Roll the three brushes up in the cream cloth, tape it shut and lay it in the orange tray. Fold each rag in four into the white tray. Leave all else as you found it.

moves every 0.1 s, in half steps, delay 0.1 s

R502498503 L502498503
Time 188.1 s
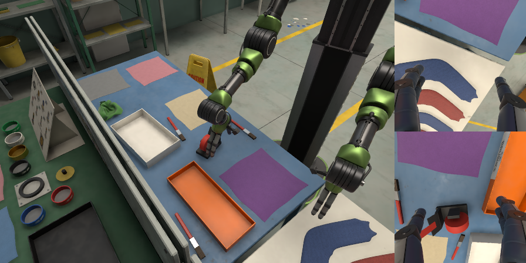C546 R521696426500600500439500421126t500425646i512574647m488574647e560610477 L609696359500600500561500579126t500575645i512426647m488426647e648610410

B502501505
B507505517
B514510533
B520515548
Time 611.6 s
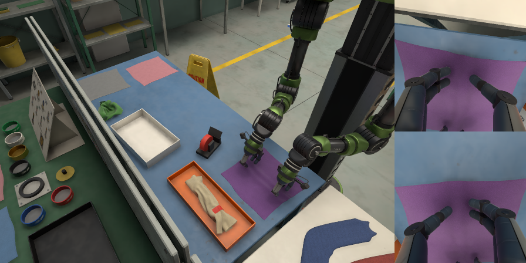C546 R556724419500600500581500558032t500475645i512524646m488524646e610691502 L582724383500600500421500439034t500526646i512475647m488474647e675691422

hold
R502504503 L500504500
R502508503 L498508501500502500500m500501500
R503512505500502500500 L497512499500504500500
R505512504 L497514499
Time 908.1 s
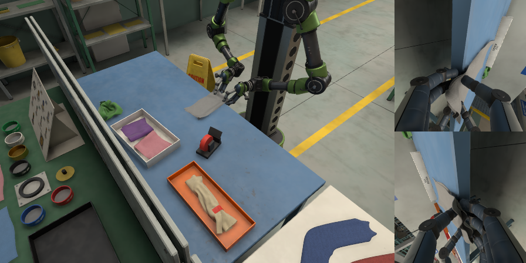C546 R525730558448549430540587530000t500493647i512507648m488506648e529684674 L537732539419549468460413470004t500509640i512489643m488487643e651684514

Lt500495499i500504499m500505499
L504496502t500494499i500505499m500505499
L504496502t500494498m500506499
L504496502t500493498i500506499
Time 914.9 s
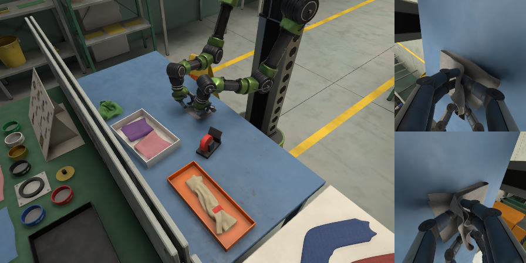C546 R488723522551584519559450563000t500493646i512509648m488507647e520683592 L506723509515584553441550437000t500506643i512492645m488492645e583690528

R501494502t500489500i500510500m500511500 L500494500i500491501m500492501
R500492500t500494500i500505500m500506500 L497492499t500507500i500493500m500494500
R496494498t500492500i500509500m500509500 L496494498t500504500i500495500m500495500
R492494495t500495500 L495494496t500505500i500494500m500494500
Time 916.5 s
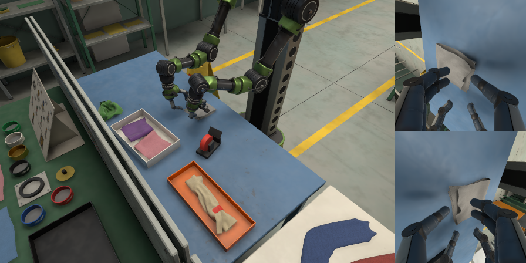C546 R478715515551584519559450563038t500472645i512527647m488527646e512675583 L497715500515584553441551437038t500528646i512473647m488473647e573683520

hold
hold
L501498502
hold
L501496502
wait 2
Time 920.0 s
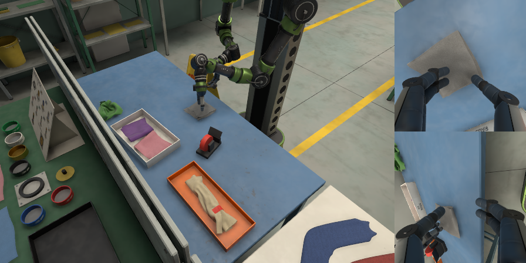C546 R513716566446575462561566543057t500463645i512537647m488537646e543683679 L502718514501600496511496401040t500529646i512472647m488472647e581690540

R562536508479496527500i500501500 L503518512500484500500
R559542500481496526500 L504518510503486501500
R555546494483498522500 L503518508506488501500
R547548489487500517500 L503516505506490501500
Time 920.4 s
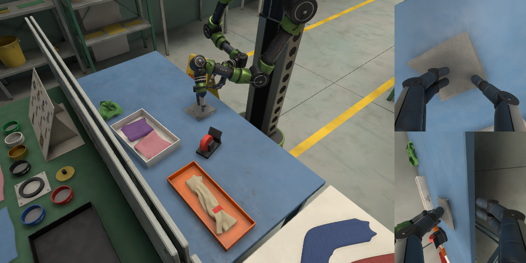C546 R523722567436559451547581535059t500461645i512537647m488538646e524683673 L502721516501600496521496402040t500529646i512472647m488472647e581690540

R541546486490500514500 L503514505506492501500
R529536486494500509500 L502510503
R520526490497500507500 L501508502503496501500
hold
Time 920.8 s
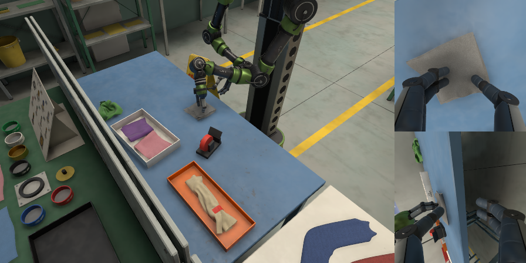C546 R529729565432551448541586530059t500461645i512537647m488538646e522687662 L502723517500600499525499403040t500529646i512472647m488472647e581690540

R506506498
hold
hold
hold
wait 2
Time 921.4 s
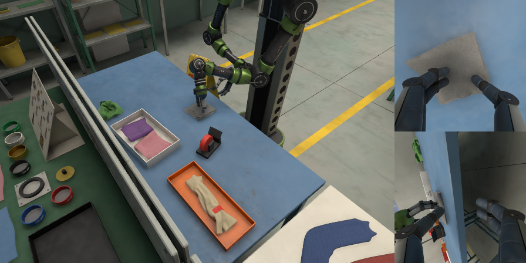C546 R530730564431550448540587530059t500461645i512537647m488538646e523688660 L502724517500600500526500403040t500529646i512472647m488472647e581690540

L504500500
hold
hold
L502498499
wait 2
L503502501
L503508501
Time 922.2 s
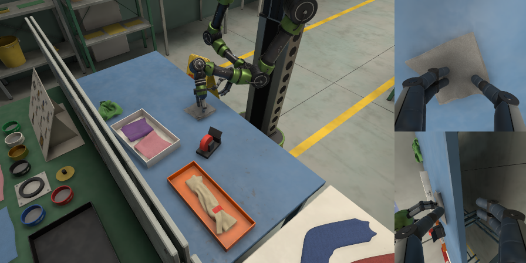C546 R530730564431550448540587530059t500461645i512537647m488538646e523688660 L502724517500600500526500403040t500529646i512472647m488472647e581690540

L503512501
L503512501
L503508501
hold
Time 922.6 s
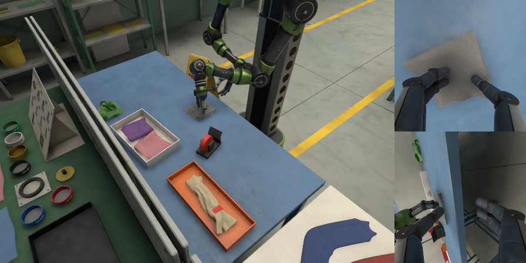C546 R530730564431550448540587530059t500461645i512537647m488538646e523688660 L503726517501600500526500403040t500529646i512472647m488472647e581690540

L502504499
L502504499
L502504499
L503504501
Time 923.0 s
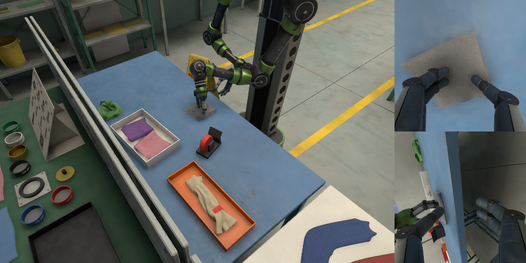C546 R530730564431550448540587530059t500461645i512537647m488538646e523688660 L503727517501600500526500403040t500529646i512472647m488472647e582690540

L503504501500504500500
L503506501500510500500
L503504501500518500500
L503504501500522500500
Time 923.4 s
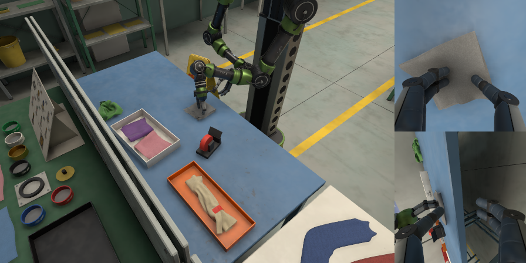C546 R530730564431550448540587530059t500461645i512537647m488538646e523688660 L502727517500600500522500403040t500529646i512472647m488473647e582691540

L503502501500526500500m500499500
L503502501500528500500
L502504499500530500500
L503504501500532500500m500499500
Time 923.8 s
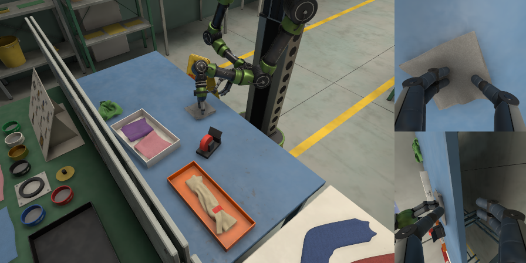C546 R530730564431550448540587530059t500461645i512537647m488538646e523688660 L502727517500600500508500400040t500529646i512472647m488473647e584691540

L504502502500534500500
L508502505500536500500
L508502509500538500500
L513504513499538503500
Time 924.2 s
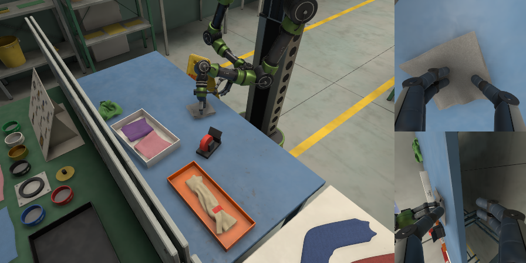C546 R530730564431550448540587530059t500461645i512537647m488538646e523688660 L503727517501600500488500401040t500529646i512472647m488473646e587692541

L513504518501540502500
L516502521500542500500m500498500
L518502524500542500500t500499500
L519504526500542500500i500499500
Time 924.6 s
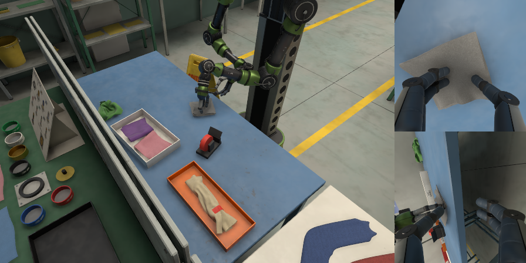C546 R530730564431550448540587530059t500461645i512537647m488538646e523688660 L504727520500600500465500406040t500529646i512473647m488472646e593694541

L521504529500542500500
L522504531500542500500m500499501
L525504532500544500500
L525504532501542502500
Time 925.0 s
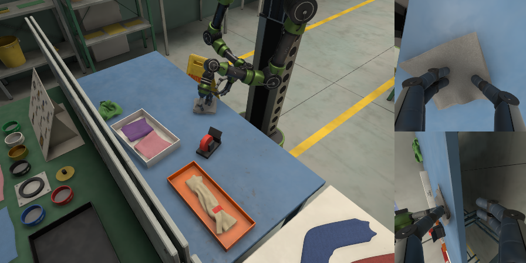C546 R530730564431550448540587530059t500461645i512537647m488538646e523688660 L507727525500600499443500418040t500529646i512473646m488472646e599695542

L523504533500542500500
L524504534500542500500
L524504534500540500500
L525504532502540499500
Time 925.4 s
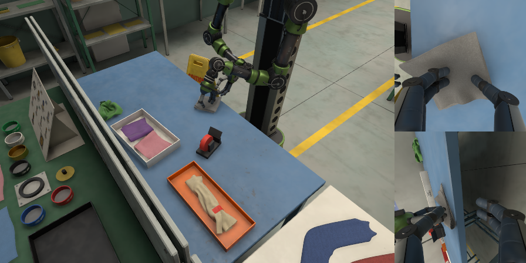C546 R530730564431550448540587530059t500461645i512537647m488538646e523688660 L511727530500600499425499434039t500529646i512473646m488473646e606696542

L522504531502538499500i500498501m500497501
L521504529502536499500
L520504528500534500500
L519504523500534500500
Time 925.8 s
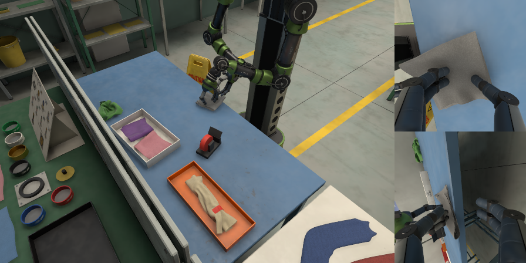C546 R530730564431550448540587530059t500461645i512537647m488538646e523688660 L514727535500600500414500450039t500529646i512472647m488473647e611696543

L516504521500532500500
L515504519500528500500
L512504516500526500500
L509504511501524502500
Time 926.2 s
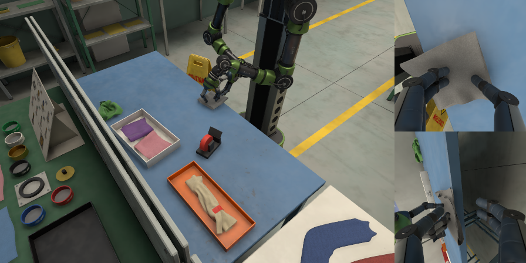C546 R530730564431550448540587530059t500461645i512537647m488538646e523688660 L516727539500600499405500468039t500529646i512472647m488472647e615696543

L506504506501518502500
hold
Lm500497500
Lt500500499i500499500
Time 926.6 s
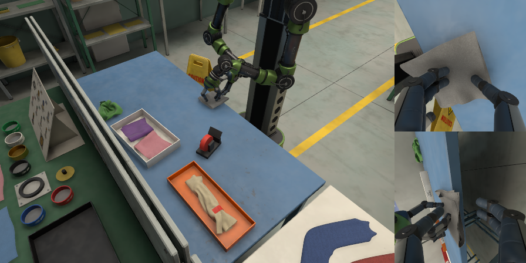C546 R530730564431550448540587530059t500461645i512537647m488538646e523688660 L517727540499600500403499477039t500528646i512472647m488472647e617696542

hold
Lt500501500
Lm500498501
L506504501
L507504503
L508504505
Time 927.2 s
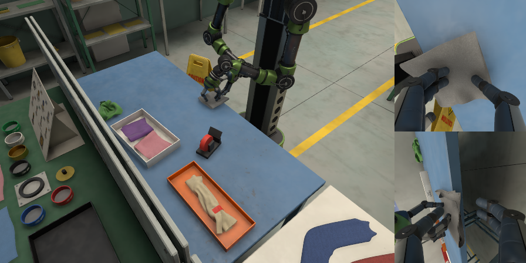C546 R530730564431550448540587530059t500461645i512537647m488538646e523688660 L517727540499600500403499478040t500529645i512472646m488472646e617696542

L509504504
L508502505
L506498501
L503490501i500499501
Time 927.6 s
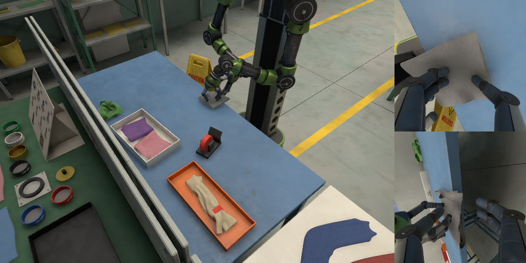C546 R530730564431550448540587530059t500461645i512537647m488538646e523688660 L518727541499600500403499478040t500529645i512472646m488472646e618696542

L503482501500500500500
L503472501
L503468501i500501500m500501500
L502474499m500502499
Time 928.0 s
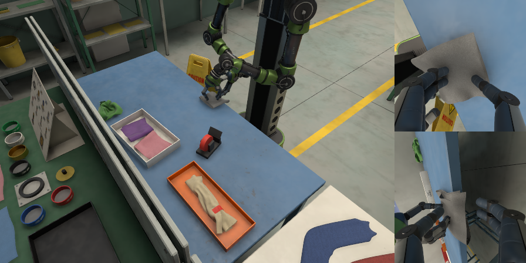C546 R530730564431550448540587530059t500461645i512537647m488538646e523688660 L518725541500600500403500478042t500529645i512471647m488470647e618696542

hold
hold
hold
L502496496500498500500
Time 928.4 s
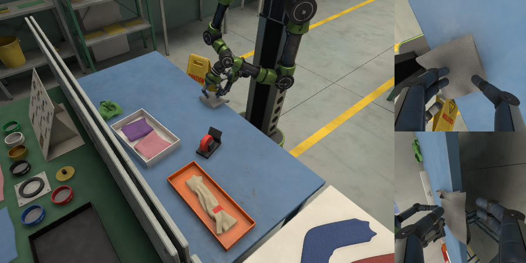C546 R530730564431550448540587530059t500461645i512537647m488538646e523688660 L518722541500600500403500478041t500529645i512472647m488472646e616696542

R502500499 L503492493499496503500
R502502496 L505482482499490506500
R503502493 L509474473497484507500
R504504491 L513466464496478509500
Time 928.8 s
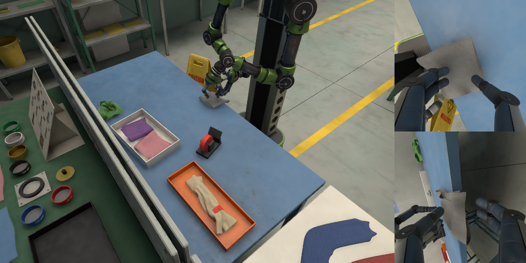C546 R530731564431550448540587530059t500461645i512537647m488538646e524688660 L518721539498600500403498475040t500529645i512472647m488472646e617696542

R502504489 L517464459495476510500
R503504486 L518464453496474512500
R504504483 L520466449494474513500
R505504482 L522470448494474513500
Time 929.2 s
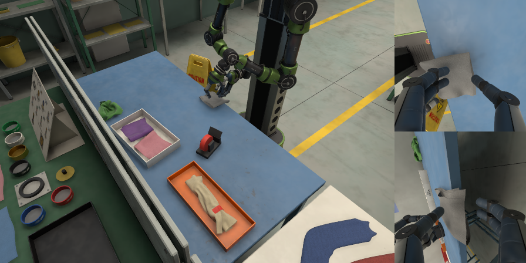C546 R530731562431550448540587530059t500461645i512537647m488538646e525689659 L521714531492600497408491461040t500529645i512472647m488472646e619696543

R506504480 L523474447493474511500
R506502480 L525476446491476513500
R504502481 L527478445491478513500
R505502482 L529480444490480514500
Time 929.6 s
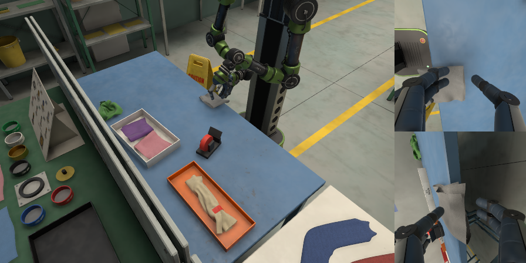C546 R531732558431550448540587530059t500461645i512537647m488538646e528690658 L525710522485599491416483448040t500529645i512472647m488472646e624696543

R505502482 L529482444490480514500
R504500483 L529484449490482514500
R503500486 L526486455490484511500
R502500489 L521490466494488509500
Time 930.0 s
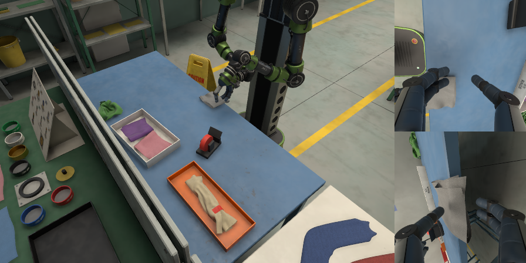C546 R531732555431550448540587530059t500461645i512537647m488538646e530691656 L529707513479596484424473440040t500529645i512472647m488472646e630695545

L514494477
L507496489497496502500
R502500499
hold
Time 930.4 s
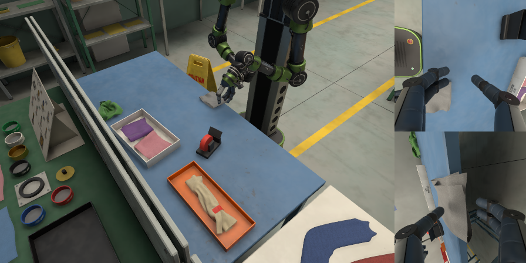C546 R532733554431550448540587530059t500461645i512537647m488538646e531691655 L531706509477595480428470438040t500529645i512472647m488472646e633695546

hold
hold
R499500498
R495500496500502500500
R489500490
